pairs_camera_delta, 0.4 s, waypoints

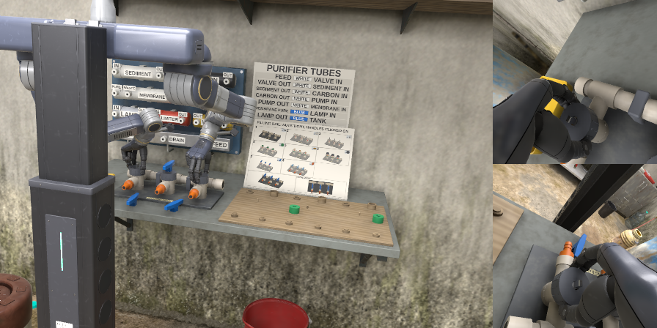R -168 49 1680, -7 96 26, -44 20 -88, 51, tips 14 13 124, 24 78 125, 7 79 126, -10 43 56, -22 42 51. L -413 20 1725, -7 96 26, 69 23 -68, 51, tips 16 -13 124, 24 -79 126, 7 -79 126, -10 -43 56, -22 -41 51. Base. Camera 582, 7 -96 -26

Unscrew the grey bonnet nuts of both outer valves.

R: position x=+1 y=+0 z=+1 rotation rx=-0.5 ry=+10.8 rz=+2.8 grip=+6 thumb thumb_x=+0 thumb_y=-4 thumb_z=+0 index index_x=+0 index_y=+4 index_z=+0 middle middle_x=+0 middle_y=+4 middle_z=+0 ring ring_x=+0 ring_y=-1 ring_z=+0 little little_x=+1 little_y=+0 little_z=+1 | L: position x=+0 y=+0 z=+0 rotation rx=-0.8 ry=+11.0 rz=+3.0 grip=+6 thumb thumb_x=-1 thumb_y=+4 thumb_z=+0 index index_x=+0 index_y=-4 index_z=+0 middle middle_x=+0 middle_y=-3 middle_z=+0 ring ring_x=+0 ring_y=+1 ring_z=+0 little little_x=+1 little_y=+0 little_z=+0 | base forward=+0 left=+0 turn_left=+0.0
